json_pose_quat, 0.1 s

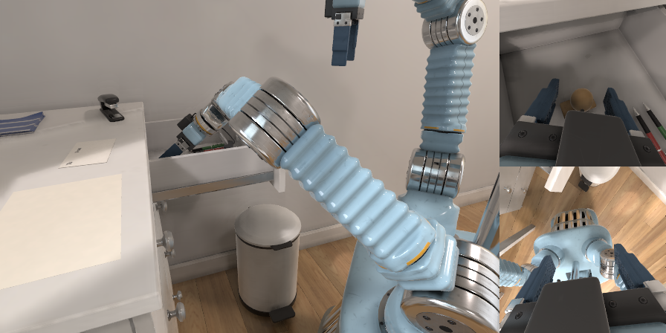R 295 -104 297, 0 0 -100, 0 -100 0, 94. L 695 30 57, 74 20 -64, 26 -97 0, 72. Camera 178 599 365, 40 -81 -43, -90 -44 -2
{"right": {"position": [0.295, -0.104, 0.297], "rotation": [0.000, 1.000, 0.000, -0.001], "gripper": 0.094}, "left": {"position": [0.695, 0.030, 0.057], "rotation": [0.055, -0.899, -0.119, -0.418], "gripper": 0.072}}

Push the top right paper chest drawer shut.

{"right": {"position": [0.303, -0.109, 0.294], "rotation": [-0.001, 1.000, 0.005, 0.004], "gripper": 0.072}, "left": {"position": [0.693, 0.029, 0.067]}}
